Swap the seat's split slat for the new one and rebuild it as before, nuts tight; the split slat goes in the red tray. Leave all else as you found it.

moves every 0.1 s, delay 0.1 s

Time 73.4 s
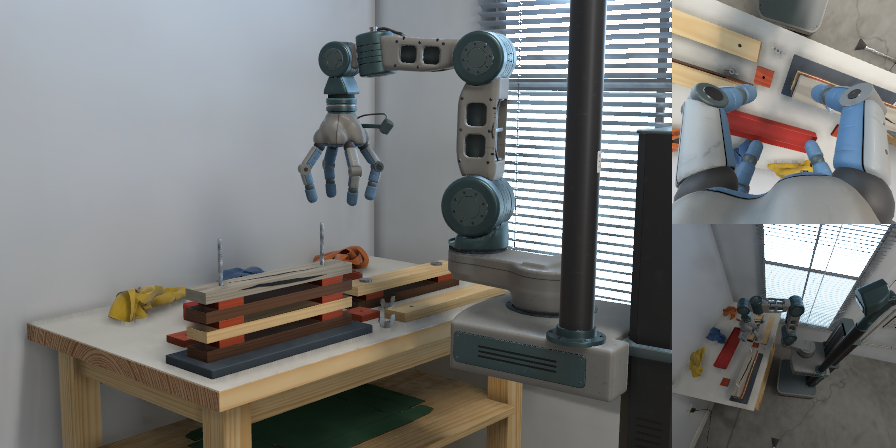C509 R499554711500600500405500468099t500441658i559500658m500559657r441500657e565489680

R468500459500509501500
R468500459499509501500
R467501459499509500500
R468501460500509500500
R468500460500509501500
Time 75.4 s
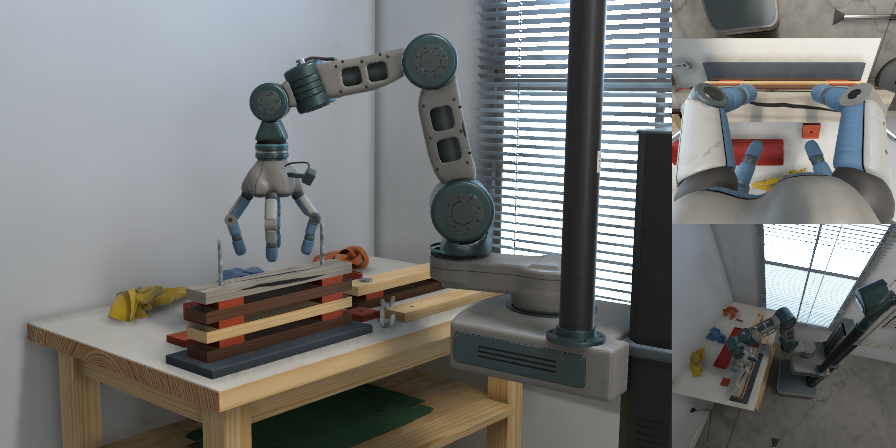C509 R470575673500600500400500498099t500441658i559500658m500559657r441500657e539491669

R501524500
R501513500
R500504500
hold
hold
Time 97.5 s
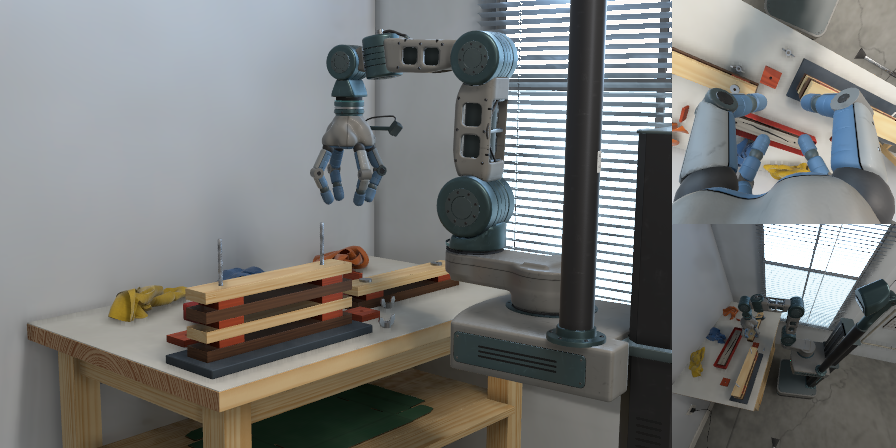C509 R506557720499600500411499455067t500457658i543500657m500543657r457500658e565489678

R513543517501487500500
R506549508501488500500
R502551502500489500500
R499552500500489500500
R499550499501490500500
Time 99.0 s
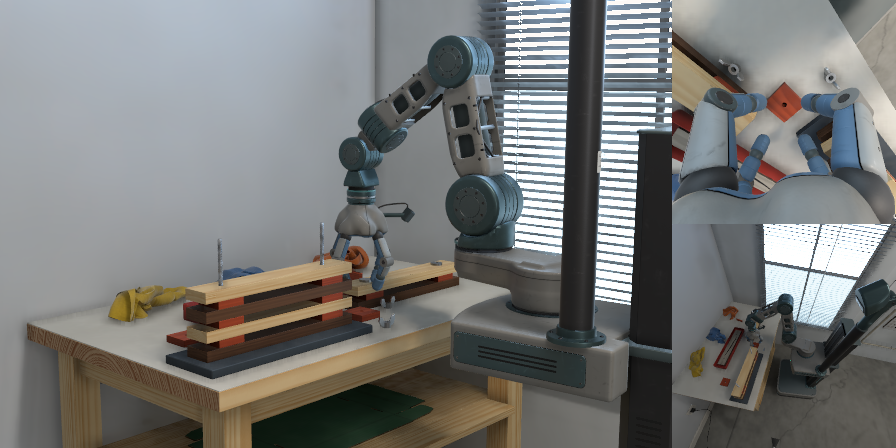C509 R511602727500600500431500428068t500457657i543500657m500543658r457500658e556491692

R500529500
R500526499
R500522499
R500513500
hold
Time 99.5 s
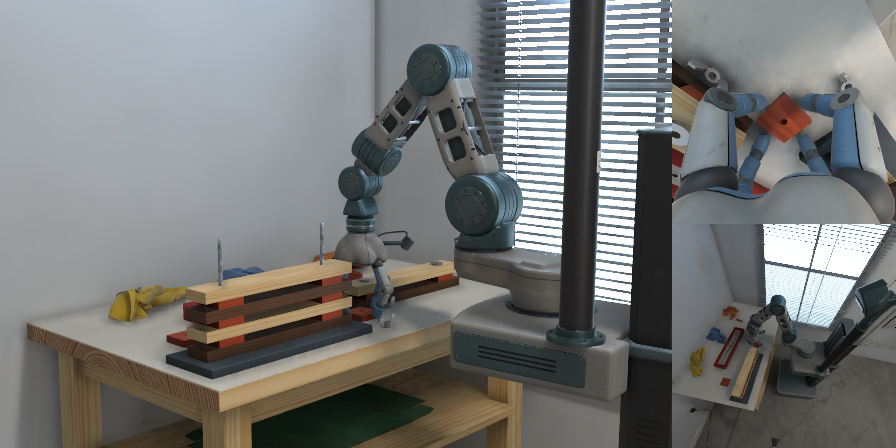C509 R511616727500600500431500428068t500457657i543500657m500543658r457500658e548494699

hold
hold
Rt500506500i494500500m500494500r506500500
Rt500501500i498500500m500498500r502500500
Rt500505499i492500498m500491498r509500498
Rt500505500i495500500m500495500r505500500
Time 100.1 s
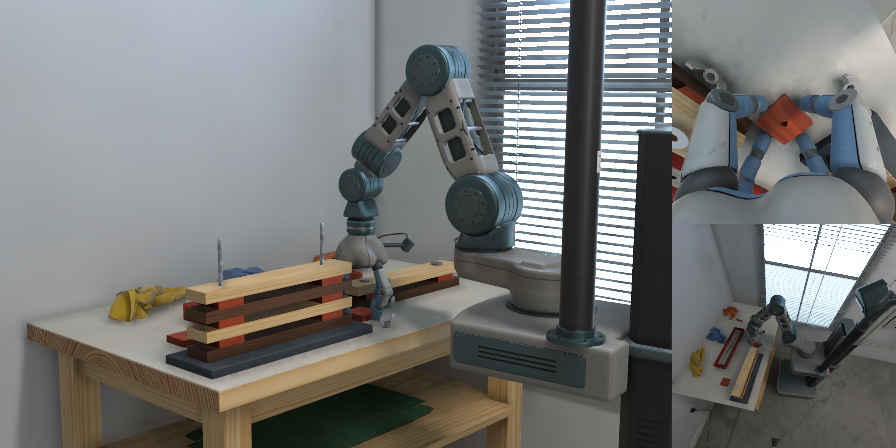C509 R511616727500600500430500428061t500460657i540500657m500540658r460500658e547494700

Rt500504500r505500500
Rt500504501i501500501m500497501r500500501
Rt500502499i497500499m500496499r504500499
Rt500506497i489500496m500489496r512500496
Rt500511496i482500494m500482493r519500493
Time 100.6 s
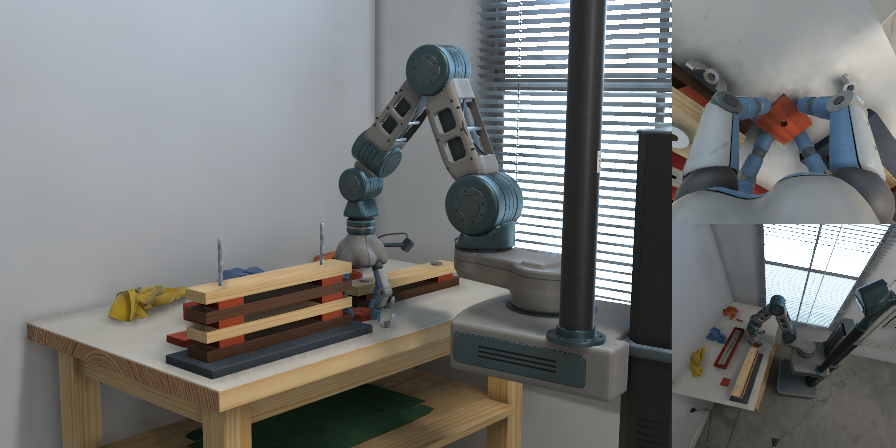C509 R511616727500600500430500428053t500464657i537500657m500536658r464500657e547494699

Rt500511496
R500498500i483500494
R500487500
R500474500
R500462500
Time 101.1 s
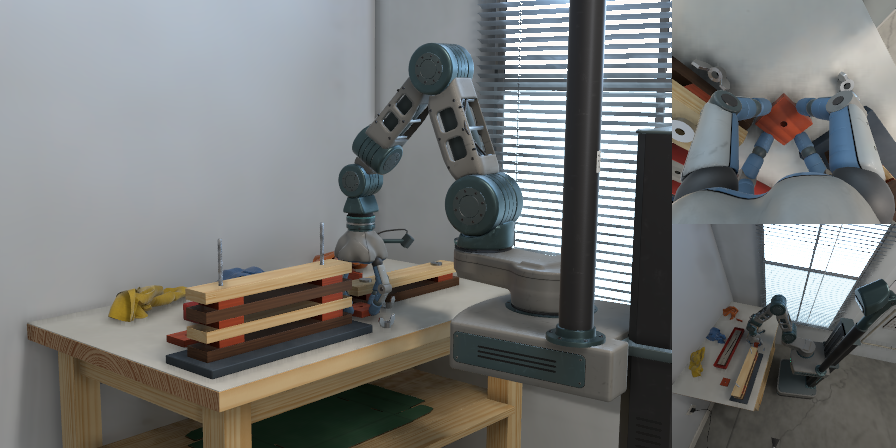C509 R511612727500600500430500428051t500465656i535500657m500534657r465500657e548494698

R500454500
R500448500
R500445500e521495479
R500445500
R499445499
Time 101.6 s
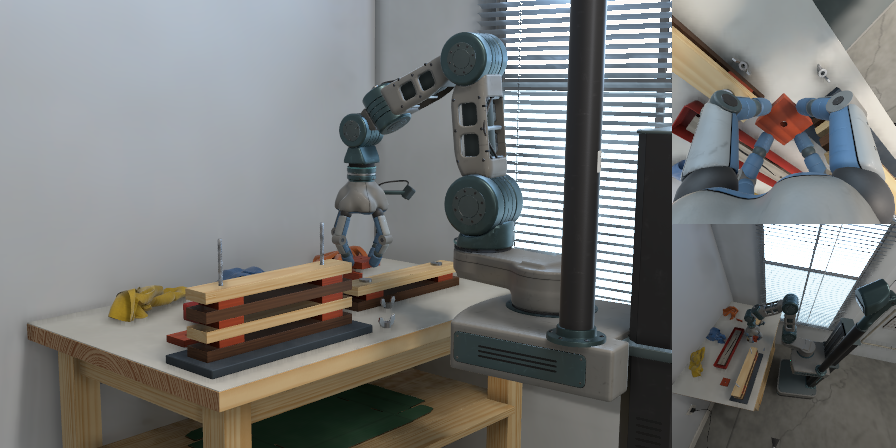C509 R511586727499600501430500428051t500465656i535500657m500534657r465500657e562489687

R499445498
R496446495
R489453484
R481462472
R475476462
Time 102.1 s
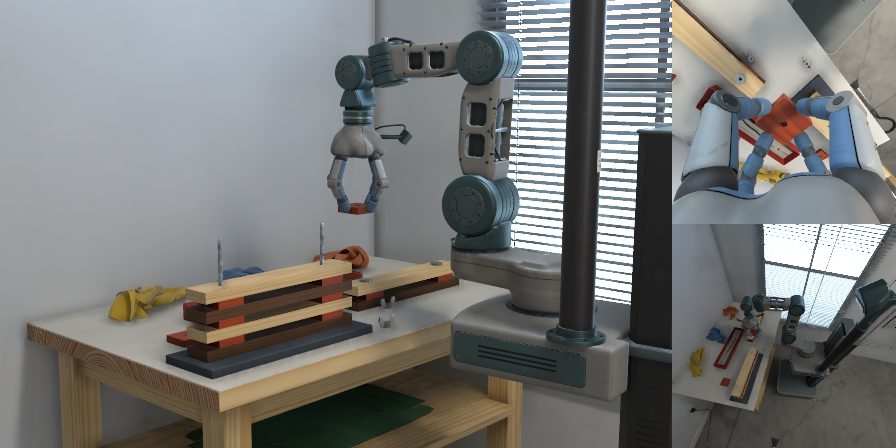C509 R508558722499600501430500428051t500465656i535500657m500534657r465500657e568489681

R471489456
R470497454
R472501456
R479510467
R487518481
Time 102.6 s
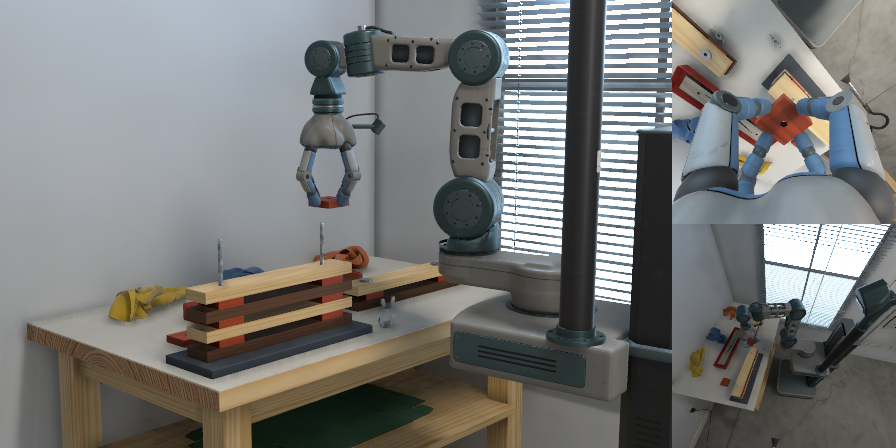C509 R494554699500600501430501428051t500465656i535500657m500534657r465500657e562489675

R495514492
R499505498
hold
hold
hold
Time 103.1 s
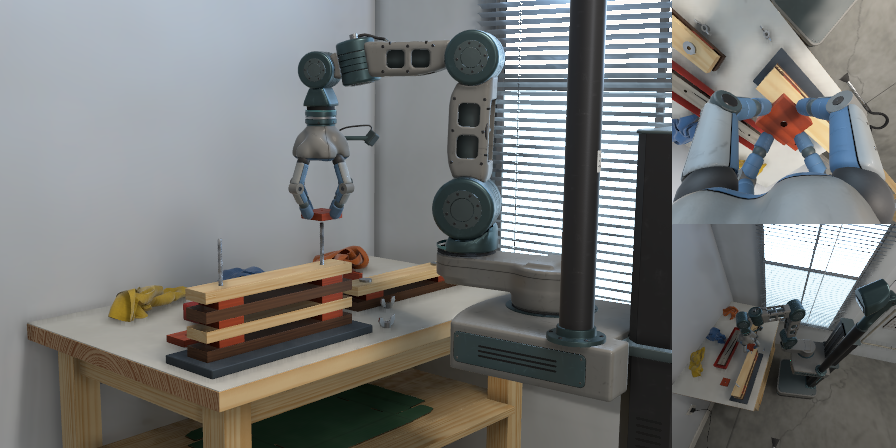C509 R492559695500600500430500428051t500465656i535500657m500534657r465500657e560489673

hold
R500501500t500509497m500483493
R500503500
R500505500
R500506500
R500506500
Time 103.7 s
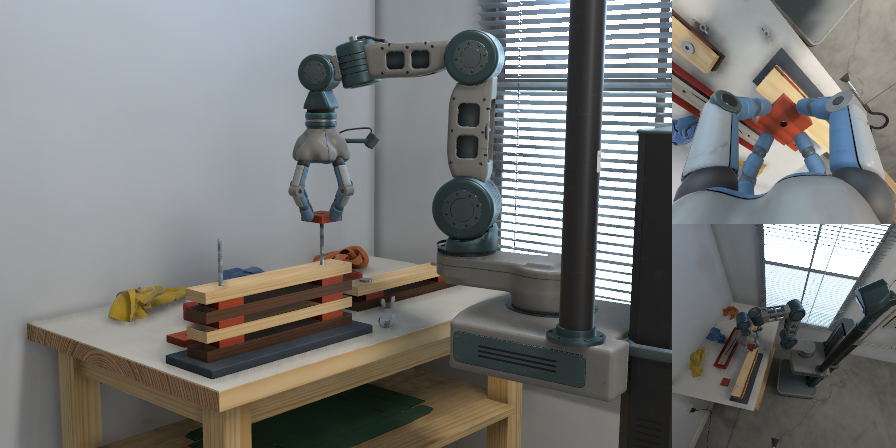C509 R491561695500600500431500428051t500465656i535500657m500534657r465500657e560489674

R500506500
hold
hold
hold
R501511500
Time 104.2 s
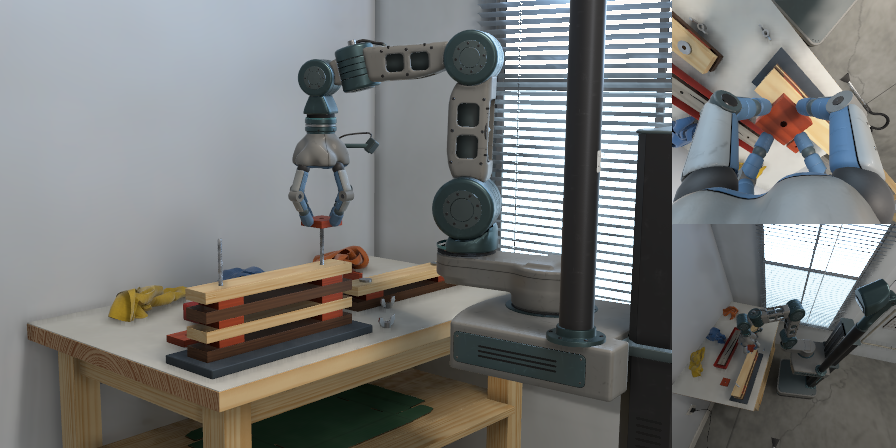C509 R491563695500600500431500428051t500465656i535500657m500534657r465500657e560489674

R500522500
R500526500
R500525500
R501525500
R501523500
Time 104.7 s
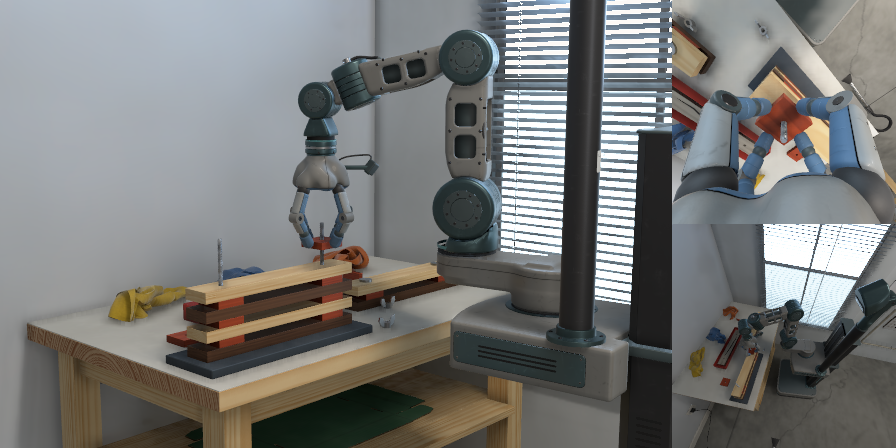C509 R492574695500600500431500428051t500465656i535500657m500534657r465500657e558489675

R500518500
R500512500
R500506500
hold
hold
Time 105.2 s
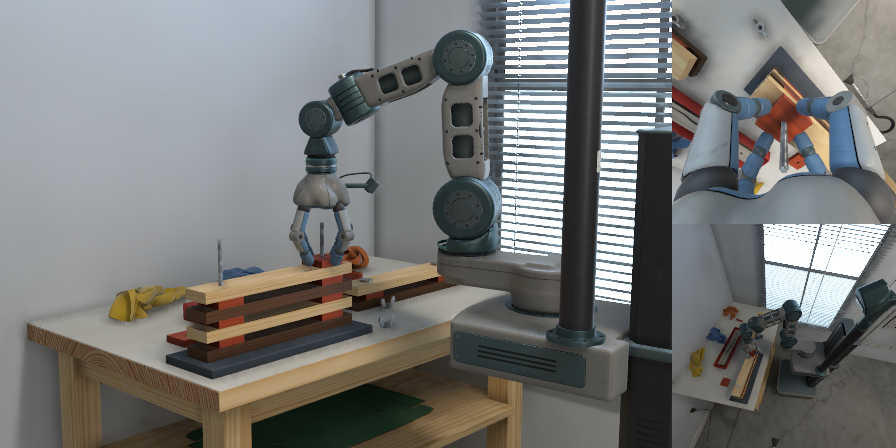C509 R492582695500600500431500428051t500465656i535500657m500534657r465500657e555489676

hold
R500499500t500504499i491500497m500491497r509500497
Rt500499500i501500500m500499500r501500500
R500499500t500498500i502500500m500502500r498500500
Rt500496500i504500500m500504500r496500500
Rt500494500i506500500m500507500r493500500
R500497500m500507500r493500500
R500487500r495500500
R500475500
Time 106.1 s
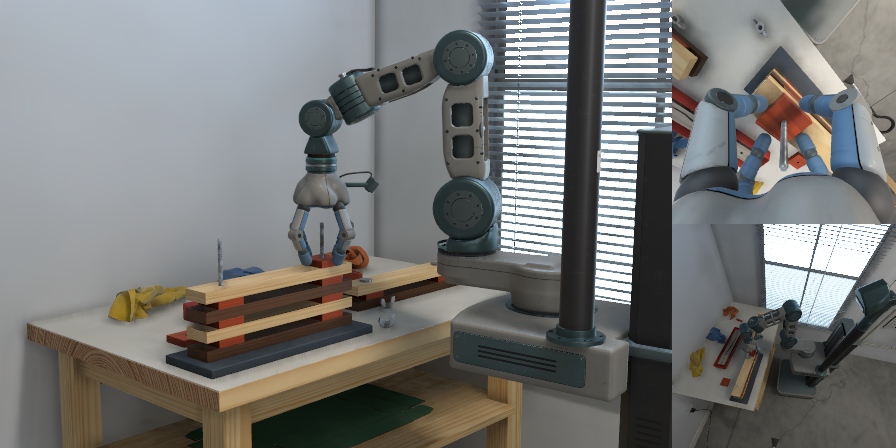C509 R492581695500600500431500428064t500458657i541500657m500541657r459500657e556489675

R500469500t500500501i501500501
R500468500t500500501
R500468500
R499468500
R494469499499503499500
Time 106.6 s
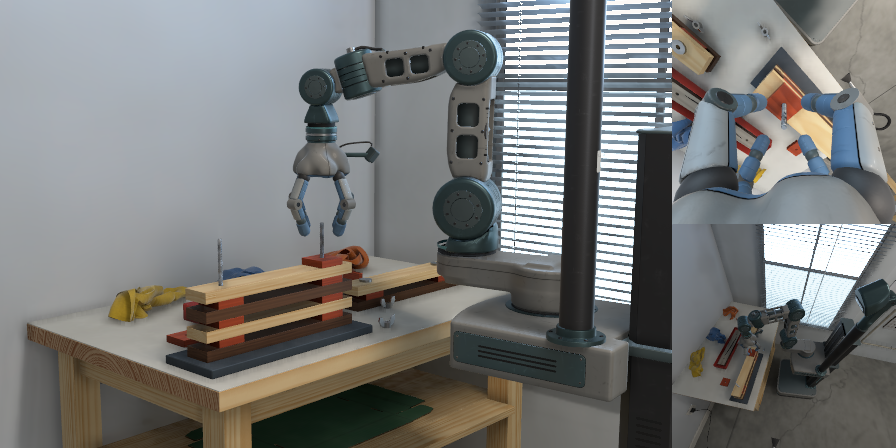C509 R492565695500600500430500428068t500457658i543500658m500543657r456500657e560489674

R486472497499508499500
R470483495500517500500
R456494492500525500500
R448501490500529500500
R448505490500530500500
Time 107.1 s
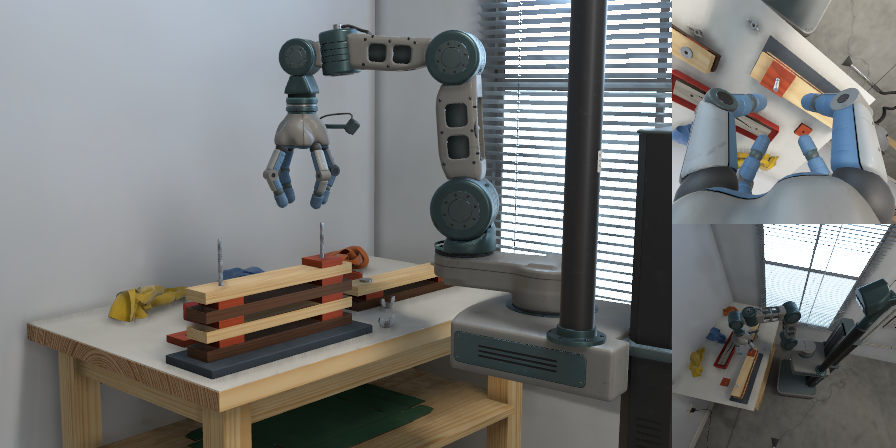C509 R480553693500600500416500446068t500457658i543500658m500543657r456500657e549489673

R450510490500530500500
R451516490501531501500
R454524491501532501500
R458531492500532501500
R462536494500531501500
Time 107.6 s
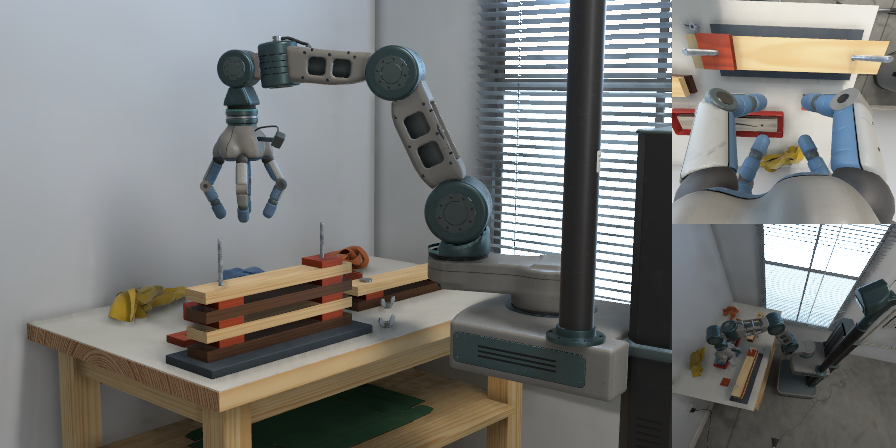C509 R453560687501600500400501501068t500457658i543500658m500544657r456500657e523497671

R465540494500530501500
R466541493501529501500
R467541494501528501500
R471542494500525501500
R477543496500520501500
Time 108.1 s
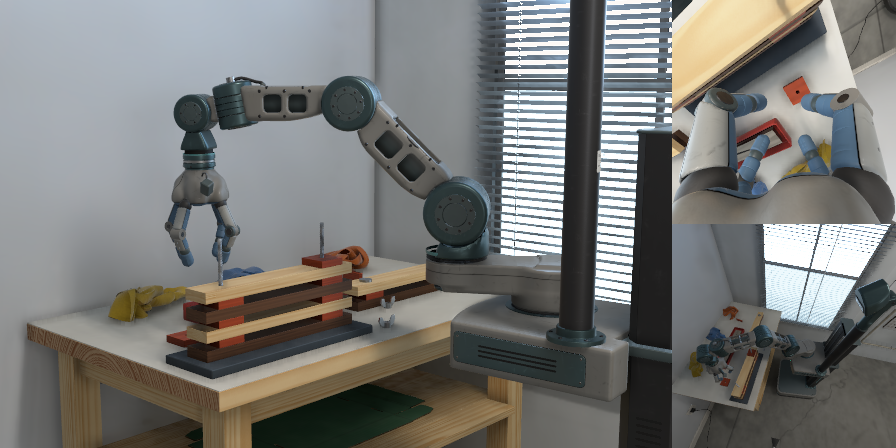C509 R434581683501600500416501554068t500457658i543500658m500544657r456500657e504510669

R486539498500512501500
R494532500
R499518501
R501506500500500501500
hold
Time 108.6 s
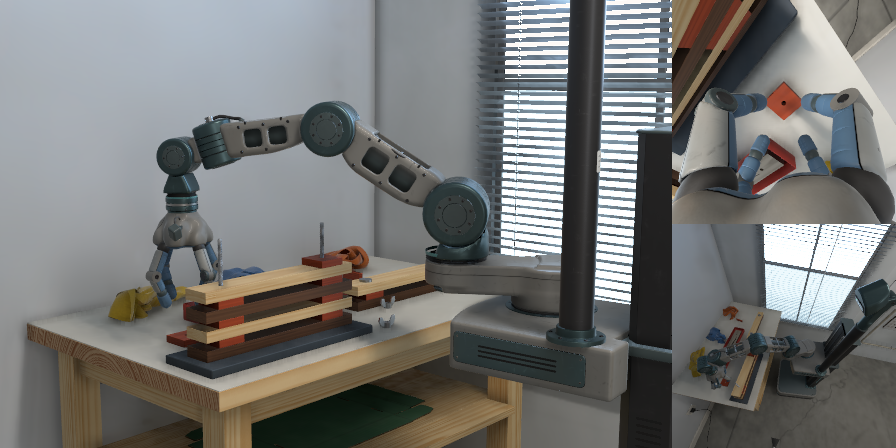C509 R428598682501600500428501569068t500457658i543500658m500544657r456500657e497520669

R500500500
R500502501
R500512500
R500523500
R500530500
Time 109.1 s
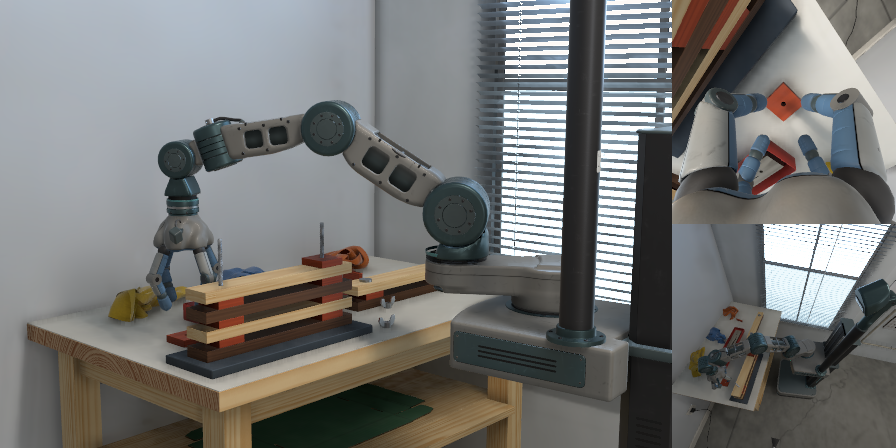C509 R428601682500600500428501569068t500457658i543500658m500544657r456500657e497520669

R500530500
R500526500
R500521500
R500512500
hold
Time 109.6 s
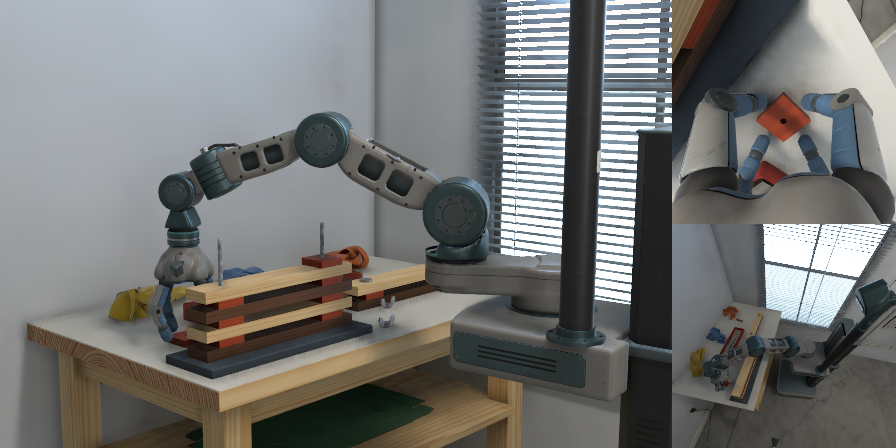C509 R428615682500600500428501569068t500457658i543500658m500544657r456500657e494525669

hold
hold
Rt500506500i493500500m500495500r505500500
Rt500502499i497500499m500499500r501500500
Rt500506499i491500498m500492499r508500499
Rt500505500i495500500m500496500r504500500
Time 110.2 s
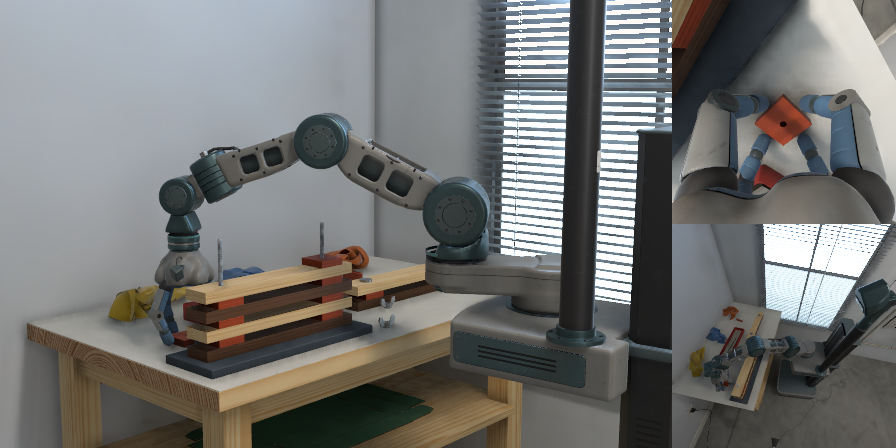C509 R428616682500600500428501569062t500460657i540500658m500541657r459500657e494525669

Rt500504500r504500500
Rt500504501i497500501m500497501r504500501
Rt500498500i501500500m500496500r499500500
Rt500501500i498500500m500499500r501500500
Rt500505498i491500497m500493497r508500497
Rt500511496i484500494m500487495r516500495
R500499500t500513495i481500492m500483493r519500493
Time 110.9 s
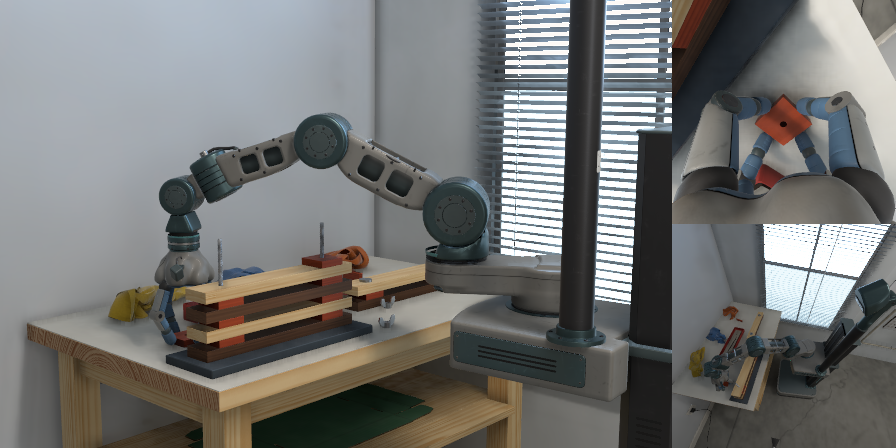C509 R428616682500600500428500569053t500464657i535500658m500536657r463500657e494525669

R500488500t500512496i482500493m500483494
R501475500
R504464500
R506456499
R508451498
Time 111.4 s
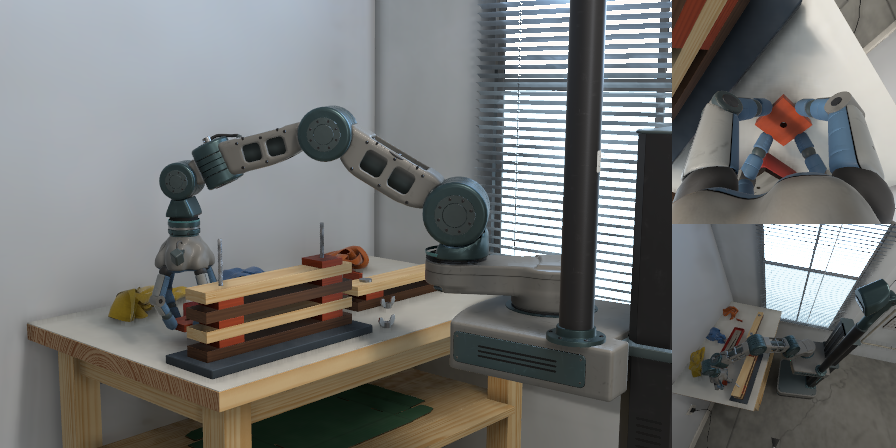C509 R428607682500600500428500569051t500466657i534500657m500535657r464500657e496521669

R510449498
R510448498
R509447498
R509448497
R511449495
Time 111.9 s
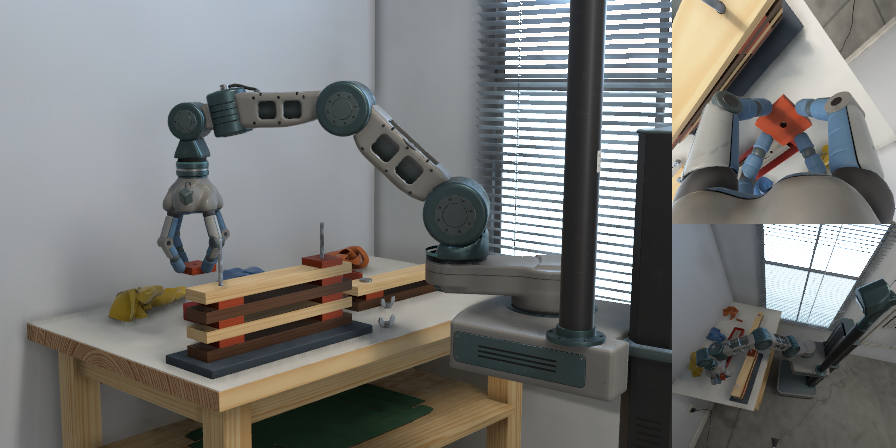C509 R433579681500600500428500569051t500466657i534500657m500535657r464500657e504510668

R513453487e510490489
R515458477e512487484
R517470464500500500500e516484480
R518482456
R518492452
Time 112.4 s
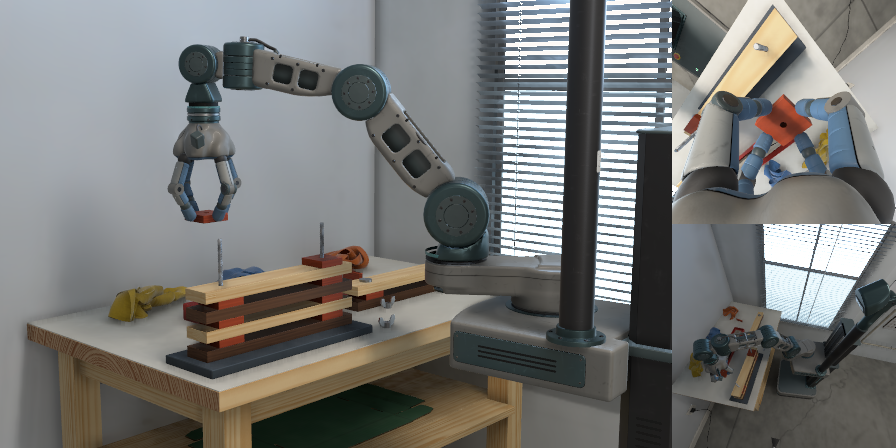C509 R440556671499600500428500569051t500466657i534500657m500535657r464500657e511503661

R517500453
R512511465
R507518480
R503513492
R501504498
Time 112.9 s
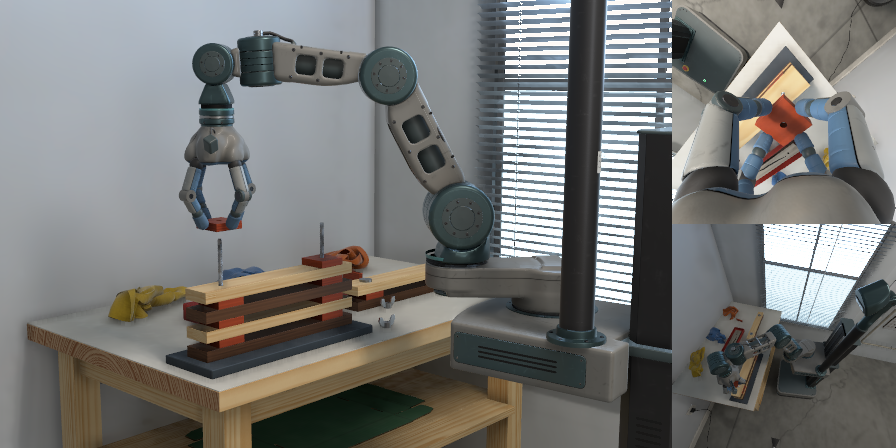C509 R448558651500600500428499569051t500466657i534500657m500535657r464500657e520497651

hold
hold
hold
hold
R500500501i483499494m499484494r518499494
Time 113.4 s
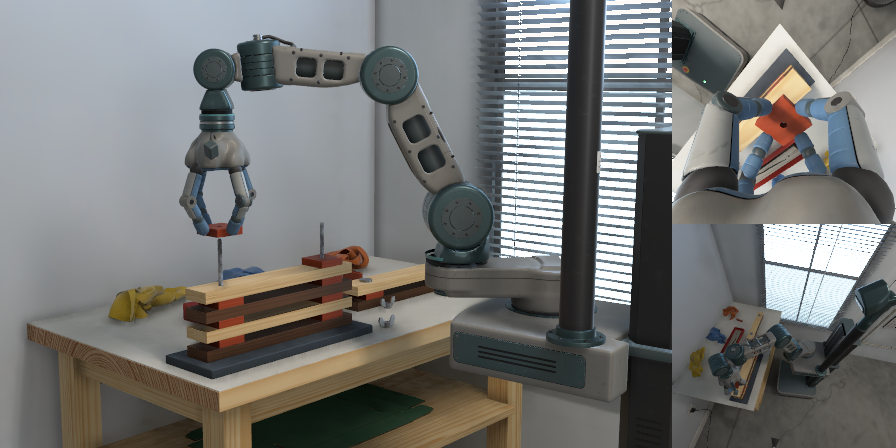C509 R448559650500600500428500569051t500466657i534500657m500535657r464500657e521497651

Ri483499494m499484494r518499494
R500500501i483499494m499484494r518499494
Ri483499494m499484494r518499494
Ri483499494m499484494r518499494
Ri483499494m499484494r518499494
Ri483498494m499484494r518498494
R501502499i483498494m499484494r518498494
R501504499i483498494m499484494r518498494
R500505499i483498494m499484494r518498494
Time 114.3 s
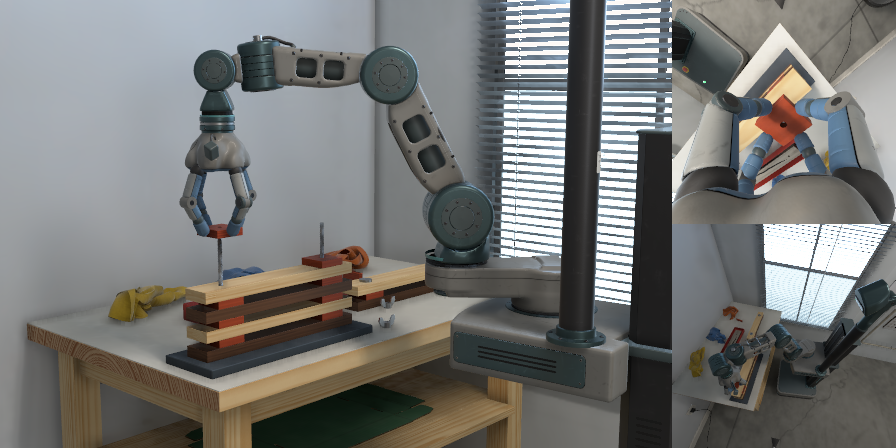C509 R448560650500600500428500569051t500466657i534500657m500535656r464500657e521496652

R500506500i483498494m499484494r518498494
R500506500i483498494m499484494r518498494
R500504500i483498494m499484494r518498494
R500502500i483498494m499484494r518498494
Ri483498494m499484494r518498494
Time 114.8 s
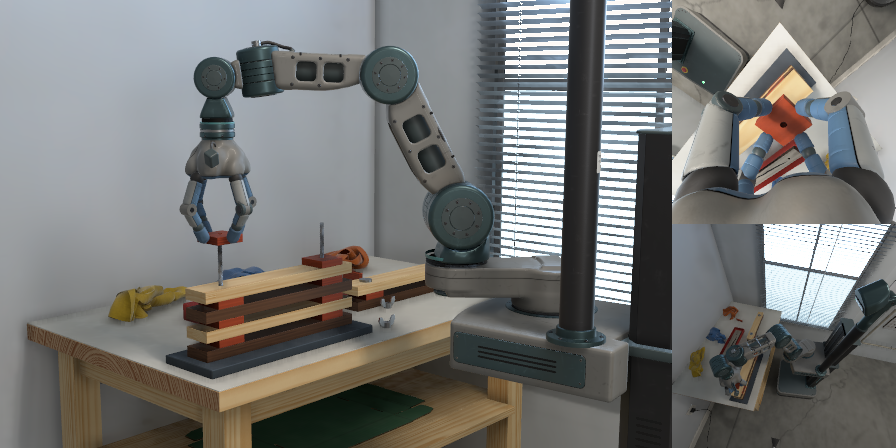C509 R448563650500600500428500569051t500466657i534500657m500535656r464500657e521496651

Ri483498494m499484494r518498494
Ri483498494m499484494r518498494
R500505500i483498494m499484494r518498494
R500516500i483498494m499484494r518498494
R500524500i483498494m499483494r518498494
R500526500i483498494m499483494r518498494
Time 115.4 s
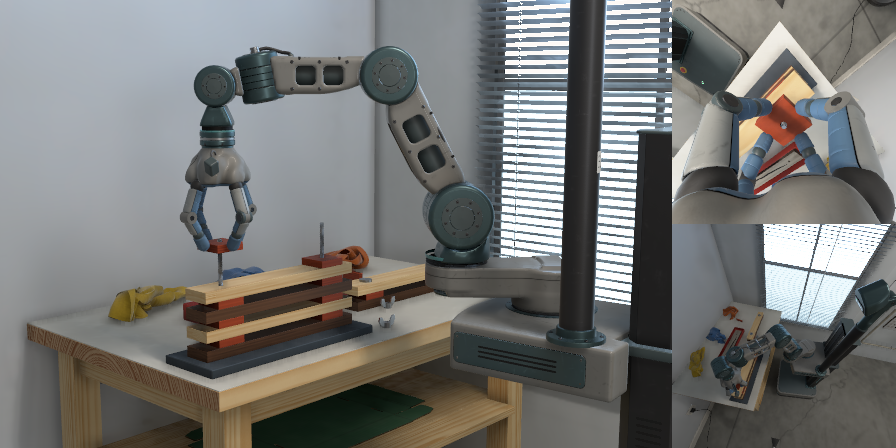C509 R448567650500600500428500569051t500466657i534500657m500535656r464500657e520497651

R501525501i483498494m499484494r518498494
R501524501i483498494m499484494r518498494
R500521500i483498494m499484494r518498494
R500515500i483498494m499483494r518498494
R500509500i483498494m499483494r518498494
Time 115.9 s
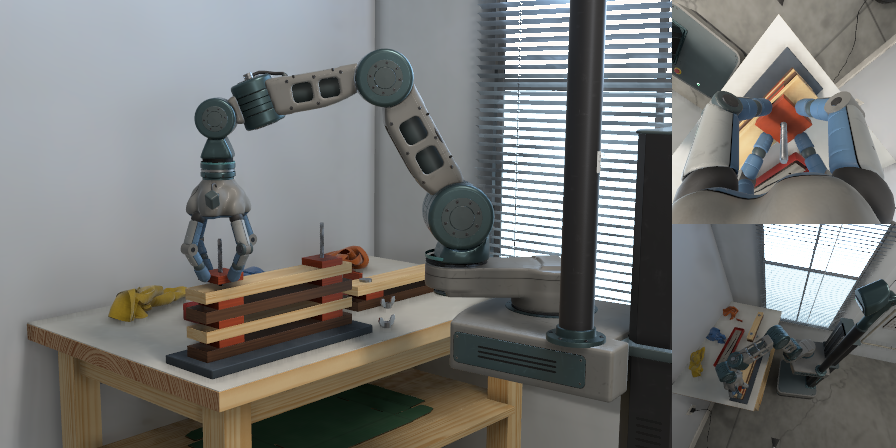C509 R448580650500600500428500569051t500466657i534500657m500535656r464500657e519498652

Ri483498494m499483494r518498494
Ri483498494m499484494r518498494
Ri483497494m499484494r518498494
Ri483497494m499483494r518497494
Rt500506498i491499497m499492497r509499497
R500499500t500501500i501500500m500501500r501500500
Rt500498500i502500500m500502500r498500500
Rt500496500i504500500m500504500r496500500
Rt500489500i512500500m500510500r489500500
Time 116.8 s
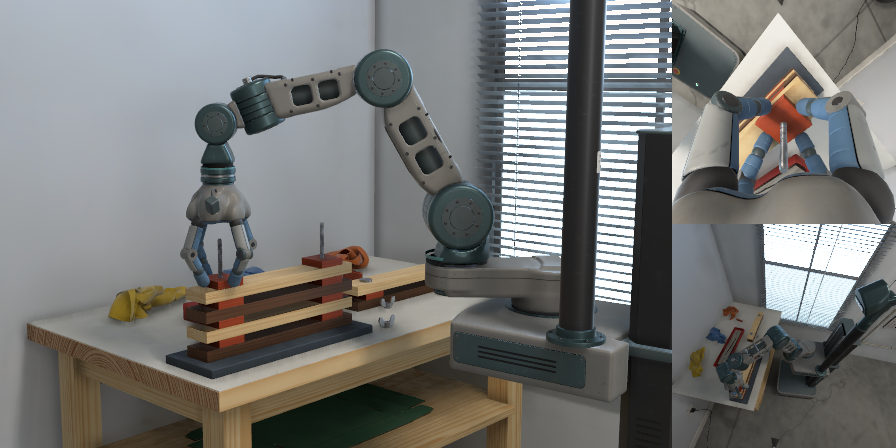C509 R448582650500600500428500569054t500464657i536500657m500537657r463500657e518498652

Rt500476500i524500500m500523500r477500500
R501492500t500480500i521500500m500519500r481500500
R501479500t500488500m500513500
R500469500
R500466500i502500500
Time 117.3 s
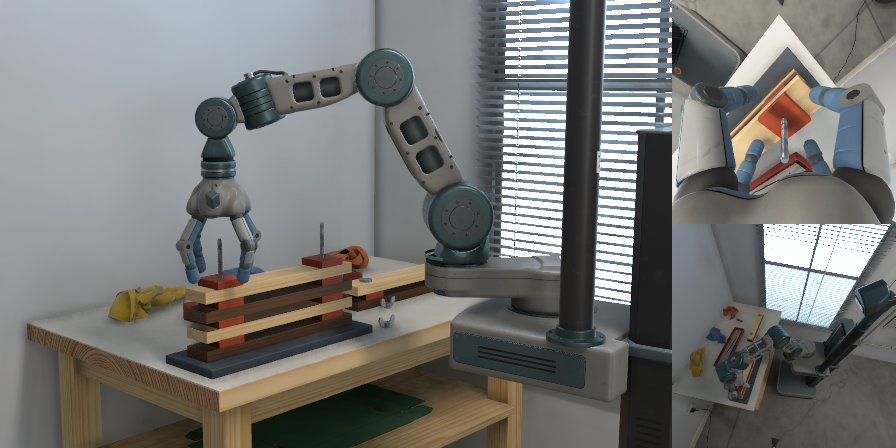C509 R448577650500600500428500569097t500441657i558500657m500557657r442500657e519497652

R500466500
R500466500
R504468505500499499500
R510472513500498499500
R520480524500496500500
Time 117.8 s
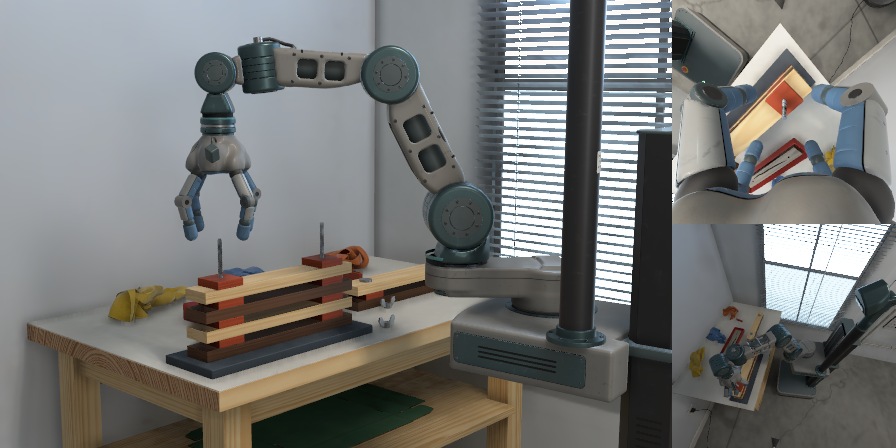C509 R449559651500600500428500569099t500441657i559500657m500559657r441500657e521496652

R529490534500494500500
R535497541500493500500
R536500543500493499500
R536500542500493499500
R536500542500492499500
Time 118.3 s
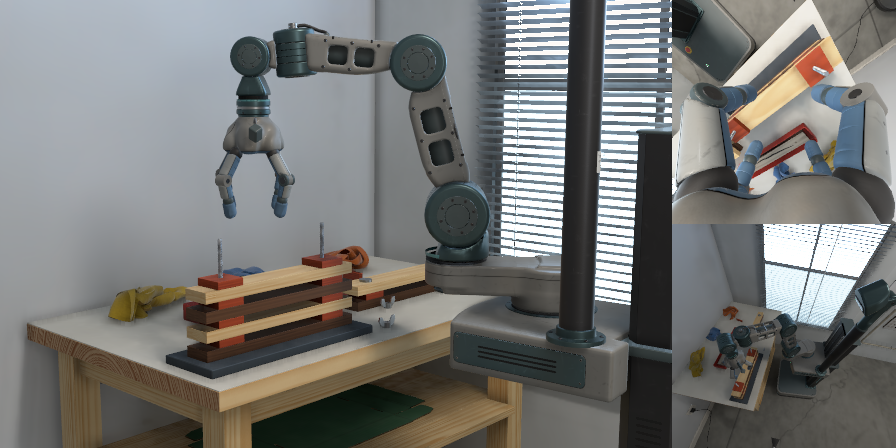C509 R464554669500600500421500561099t500441657i559500657m500559657r441500657e536491660

R536500542500492500500
R536500542500493500500e525497509
R536500542501493499500
R535500542501493499500
R535500543500493499500
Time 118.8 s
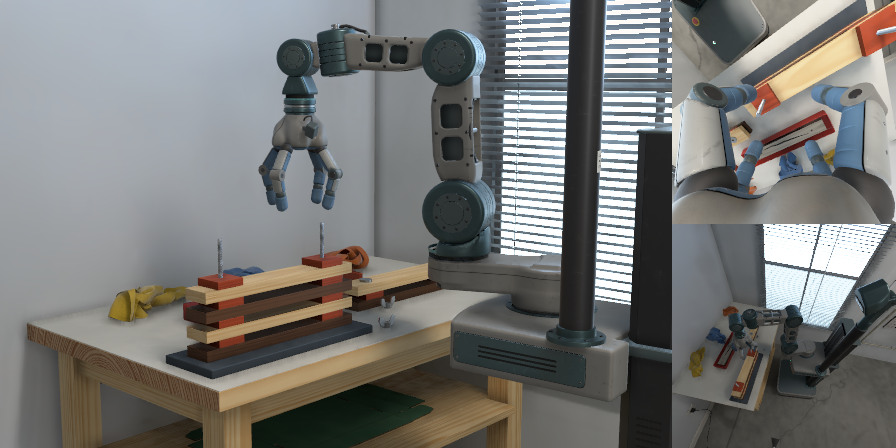C509 R483554692499600500413499549099t500441657i559500657m500559657r441500657e551489666

R536500543500493499500
R536500542500493499500
R535500541500493500500
R535503542500493500500
R533508543501493500500
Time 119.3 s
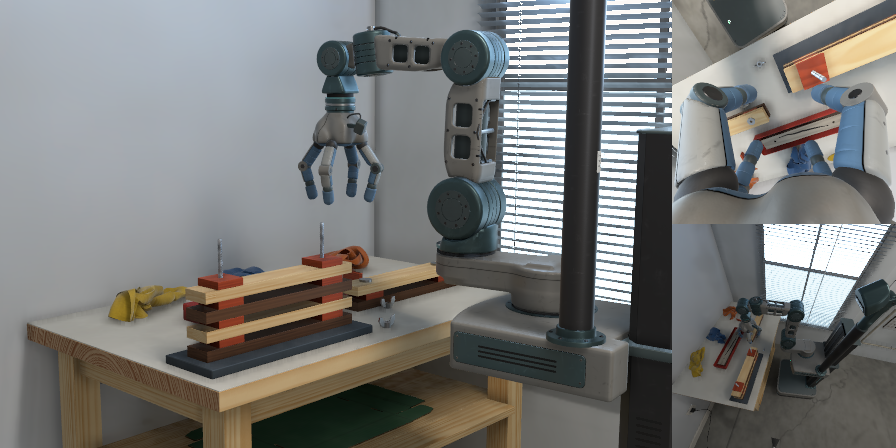C509 R503554715500600499407500536099t500441657i559500657m500559657r441500657e561489673

R530514543501493499500
R527520542500492499500
R524526542500492500500
R522530541501493500500
R520533539501493500500
